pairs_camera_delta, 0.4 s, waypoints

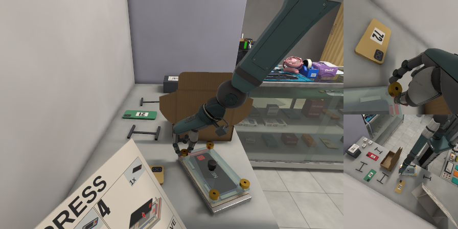R 41 117 614, -1 87 49, -95 -16 27, 1, tips 3 36 124, 29 58 125, 6 45 69. Base. Camera 452, 1 -87 -49

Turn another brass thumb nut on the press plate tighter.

position x=+0 y=+0 z=-1 rotation rx=-0.1 ry=-0.1 rz=+0.0 grip=-1 thumb thumb_x=+15 thumb_y=+10 thumb_z=-4 index index_x=-9 index_y=-12 index_z=-6 middle middle_x=+0 middle_y=+0 middle_z=+0 | base forward=+0 left=+0 turn_left=+0.0
